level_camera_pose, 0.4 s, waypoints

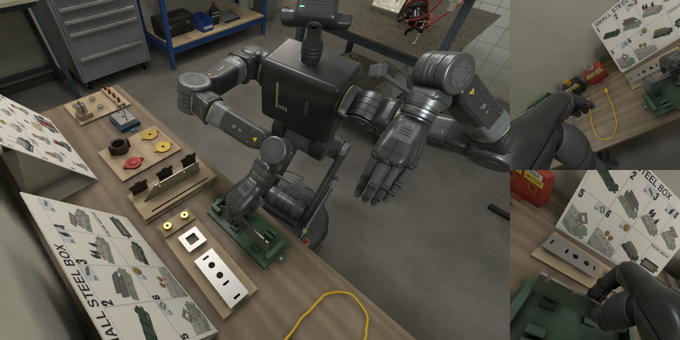R -4 673 409, -3 100 -8, -79 -7 -61, 0, tips 15 39 124, 25 52 126, 6 54 125, -10 43 56, -22 42 51. L 262 440 384, 0 100 0, 60 0 80, 96, tips 15 12 123, 21 -106 124, 4 -106 125, -13 -107 122, -28 -104 102. Base. Camera 1598, 3 75 67, 100 -4 0
R499668352497600492421493439000t500500500i500500500m500500500r500500500l500500500 L566610346500600500560500580096t500500500i500500500m500500500r500500500l500500500 B500500500

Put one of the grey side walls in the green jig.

R498670353497600493421493439000t504514495i497492497m500495497r500499501
